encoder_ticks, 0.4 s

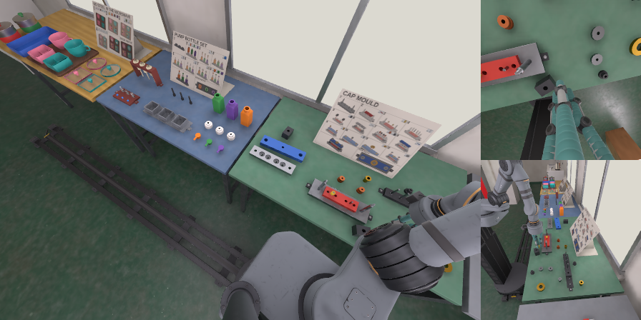R joints 6 19 38 130 -4 14 -66, 477 -139 139, 0 0 -100, 62 -78 0, 14. Torso joints 875. Base. Head 40 60. Camera -10 211 891, 38 32 -87, 64 -77 0
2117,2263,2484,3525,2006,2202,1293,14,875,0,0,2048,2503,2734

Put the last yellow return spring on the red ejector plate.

1998,2224,2454,3520,2000,2249,1432,10,874,0,0,2048,2503,2734
